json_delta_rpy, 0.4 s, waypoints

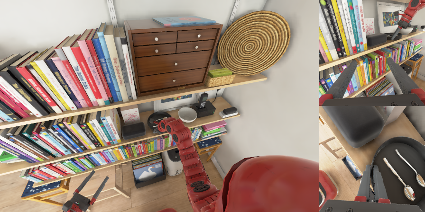R 644 -125 23, 43 26 -86, 74 -65 17, 6. L 429 238 56, 81 -57 -15, -57 -82 2, 80. Camera 163 -22 760, 69 -20 -69, -27 -96 0

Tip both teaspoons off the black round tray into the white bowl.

{"right": {"position": {"x": -8.8, "y": -8.0, "z": 70.2}, "rotation": {"roll": 10.5, "pitch": -0.7, "yaw": -9.2}, "grip": 0.00}, "left": {"position": {"x": -0.5, "y": 0.2, "z": 0.3}, "rotation": {"roll": 0.0, "pitch": -0.1, "yaw": 0.0}}}
